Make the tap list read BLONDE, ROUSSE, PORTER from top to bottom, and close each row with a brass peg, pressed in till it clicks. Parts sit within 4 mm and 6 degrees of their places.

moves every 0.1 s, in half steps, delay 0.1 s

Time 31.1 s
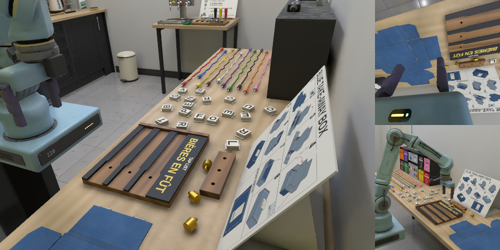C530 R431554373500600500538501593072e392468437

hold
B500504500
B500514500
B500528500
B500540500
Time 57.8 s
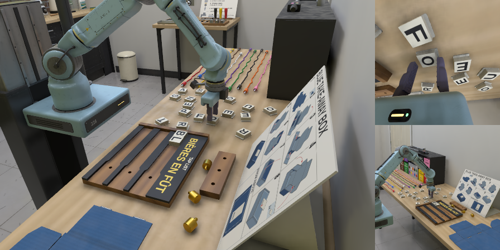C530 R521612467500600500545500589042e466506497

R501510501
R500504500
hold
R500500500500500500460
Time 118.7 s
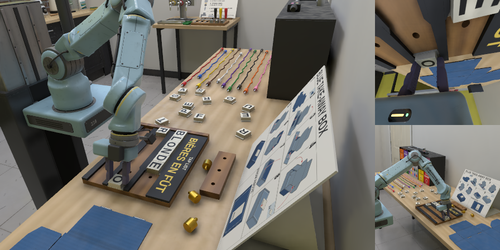C530 R455609378488595471593500463035e461513460

R517504547
R528504576
R535504591
R538504603
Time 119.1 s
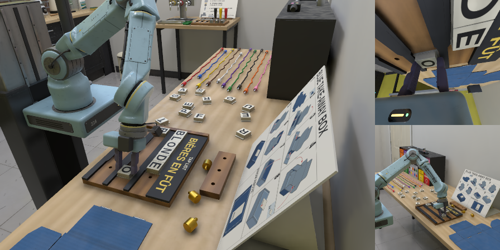C530 R461609393488595471593500463035e464510472

R539504604
R536504604
R536504604
R533504598e509502591
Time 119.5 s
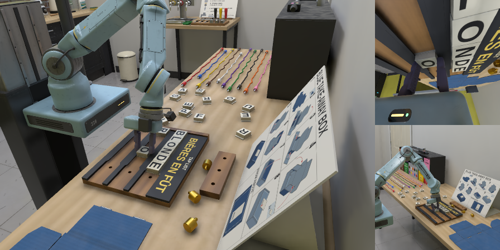C530 R469609412489595470593500463035e466508487

R529504588501500501500
R519504563
R506504535
R500502517
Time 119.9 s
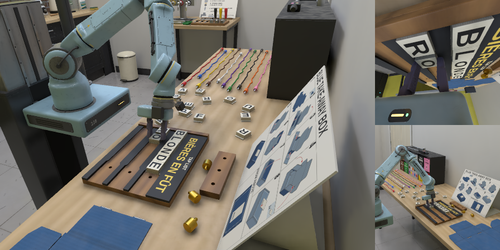C530 R475609427489595470593500463035e467508505

R497502508501500501510
R497502503501500501507
hold
hold
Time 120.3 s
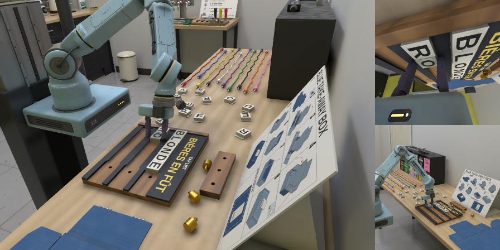C530 R475609428489595471593500463042e467508505

hold
hold
R500486503501504501500
R506472506503510500500
R525472517504520499500
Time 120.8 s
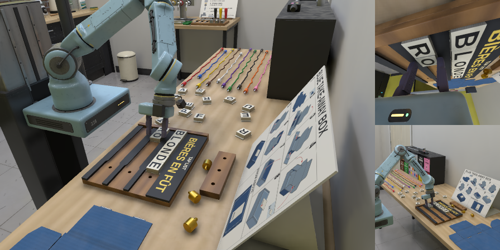C530 R476606429488595472592500460042e466508507

R540480528504530499500
R547488535506536497500
R549494536504538496500
R547498535504536496500
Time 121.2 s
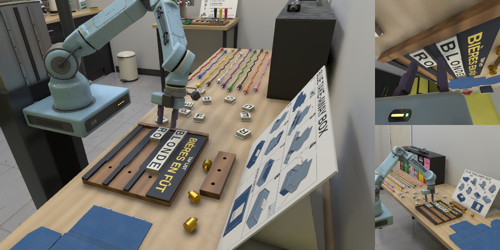C530 R486603436484596479578500438042e469513514

R549500536504536496500
R549500536504536496500
R550500538504536496500
R550500538506536494500
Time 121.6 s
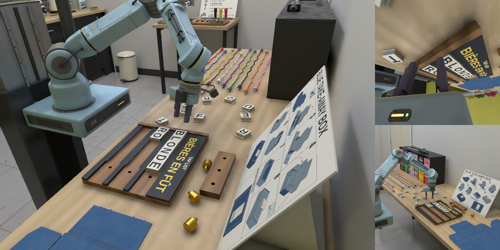C530 R495603443482597486561500421042e471518517

R550500538504536493500
R549502536503536494500
R550500538503536494500
R550500535503538494500
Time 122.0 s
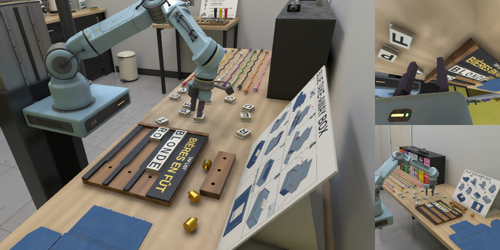C530 R508603452483598494534500406042e474525520

R550500535502536493500
R550502538502536493500e508534517
R550502538500536494500e508534514
R550502535500536494500e508528509
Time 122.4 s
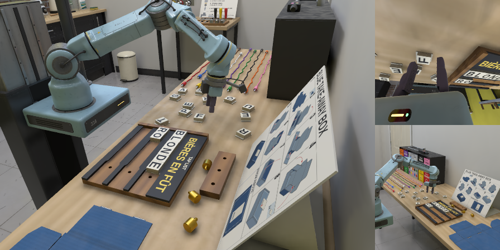C530 R517603459486599499509500400042e475530522

R550500535502536493500e507526507
R550500535500536494500
R550500535499536493500
R550500535499536493500
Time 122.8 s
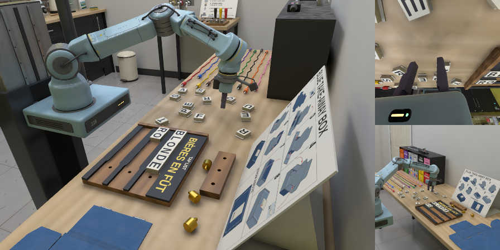C530 R530603467492600502478500402042e477538525

R550502535497536494500
R552504536497536494500
R550506535499536493500
R549508534497536494500
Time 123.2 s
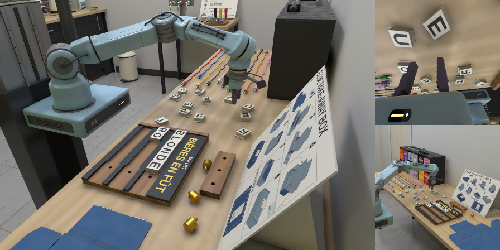C530 R541604475496600502452500412042e479545525

R546512531497534494500
R535516525499528496500
R524516516497522497500
R513512507499512499500
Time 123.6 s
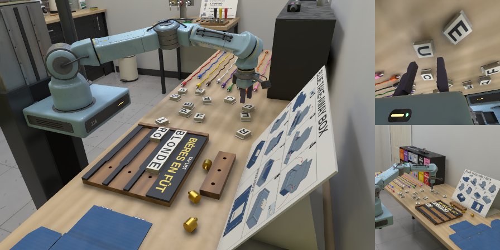C530 R549607480499600501435500424042e480550525

R504506501499506499500
hold
R500502500
hold
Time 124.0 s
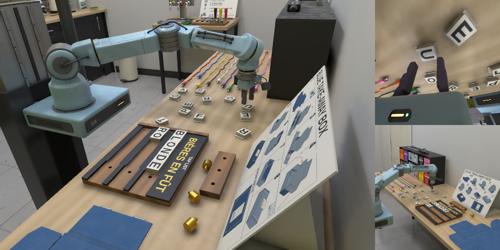C530 R550608481500600500432500427042e480552525

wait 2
R504514496
R507528493
R504532493
R503522497501500499500
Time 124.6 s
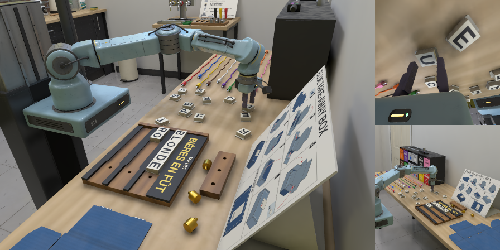C530 R551612480500600499432499427042e481554524

R500512500
hold
hold
R500498500500500500460
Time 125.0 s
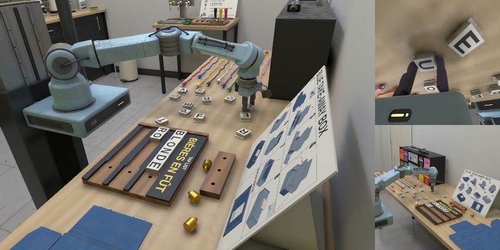C530 R551614480500600500432500427042e481556523

R500500500500500500460
R500500500500500500460
hold
hold
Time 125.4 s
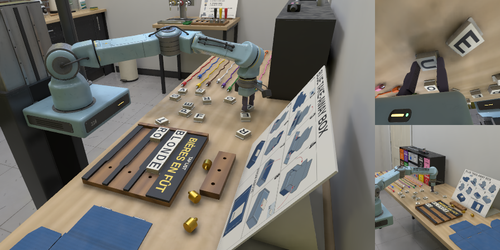C530 R551614480500600500432500427035e481556523

hold
hold
hold
R500480500500498500500
R496458496500494500500
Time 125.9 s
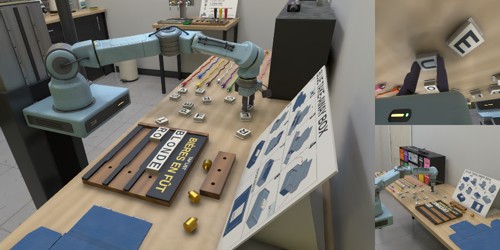C530 R551613480500600500432500426035e481555523

R478446474500482500500e496464501
R459448451500470500500
R442462434500464500500
R435480427500462500500
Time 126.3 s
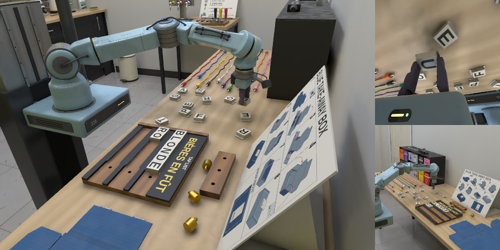C530 R543602470501600500448500415035e479545523

R434494422499462501500
R431498419499462501500
R429500421500464500500
R432500424500464500500
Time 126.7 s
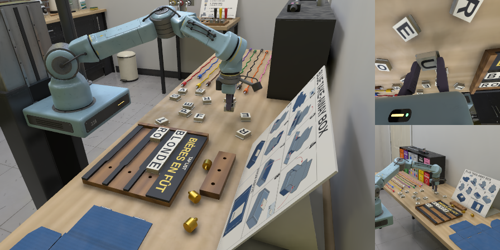C530 R527601453501600500474500403035e478535518

R435500424500464500500e497468459
R432500421499462501500e497470453
R432500421499462501500e494468448
R431498422500462500500e493466440
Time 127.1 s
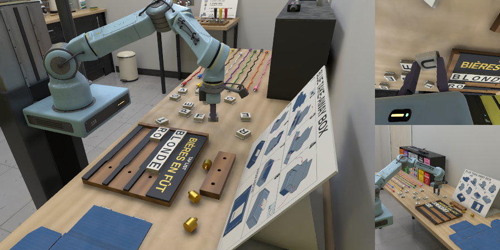C530 R512601437500600500503500400035e477528508

R432500424500464500500
R435500424500464500500
R432500421500462500500
R431500422500464500500
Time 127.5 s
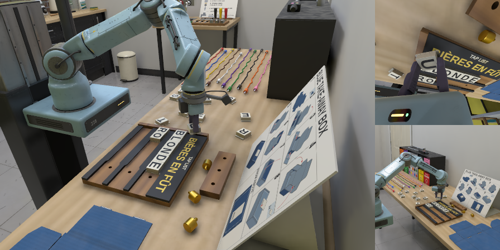C530 R497601420500600500531500405035e474521493

R432498424499464501500
R434498422499462501500
R432500421500462500500e476486423
R431500422500464500500
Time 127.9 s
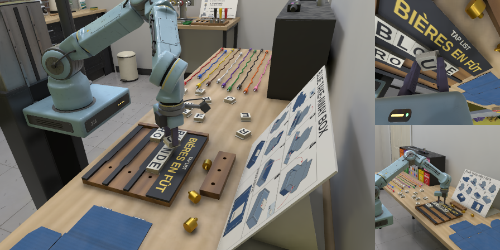C530 R484601405500600500553500415035e471517481

R432500424500464500500
R432500424500464500500
R432500421500462500500
R434502422499462501500
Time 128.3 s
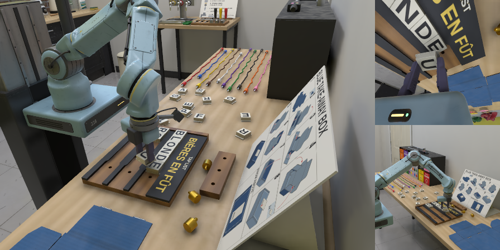C530 R467601386500600501577500436035e461514459

R434506425499464501500
R438512429500466500500
R452520444499472499500e471516444
R467524463499480499500
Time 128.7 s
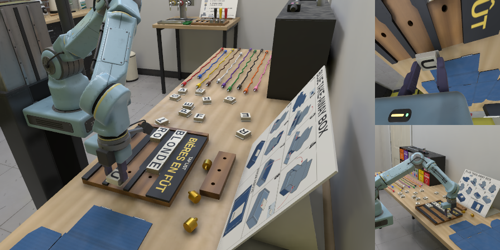C530 R454604371500600500591500458035e453515445

R485520484500488500500
R494510494500494500500
R501504499
hold
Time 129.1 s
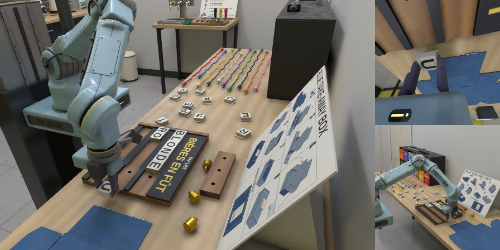C530 R452607369500600500593500463035e452517442

R500500500
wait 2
R499508504499502501500
R498514510
R507512524499502501500
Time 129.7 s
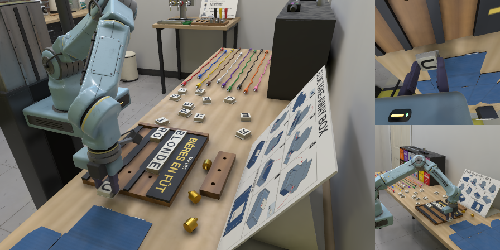C530 R451608369500600500593500463035e452517442

R513506540
R523506558
R528508570
R532506580
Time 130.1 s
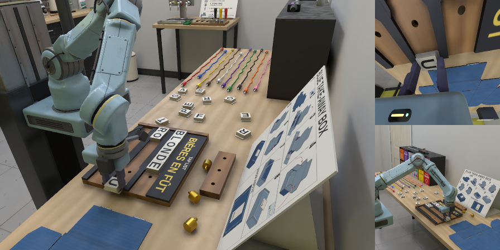C530 R455610379499600499592500462035e456514451

R535506586e526480567
R535504588e523480570
R535504588e517480570
R535504588e514482570
